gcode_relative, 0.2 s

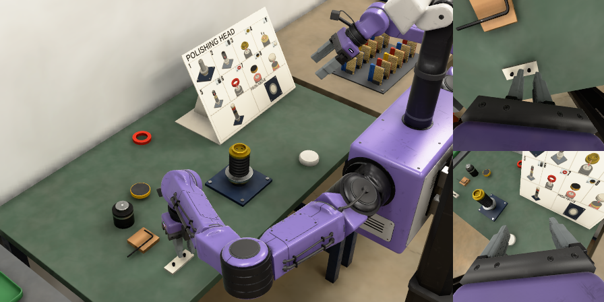R 451 -260 256, 54 46 -71, 64 -77 0, 82. L 420 383 42, 0 0 -100, -44 -90 0, 22. Base. Camera -301 1155 1215, 47 -61 -63, -79 -62 1

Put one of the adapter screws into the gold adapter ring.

T2 G91 G1 X-0.6 Y0.2 Z-7.9
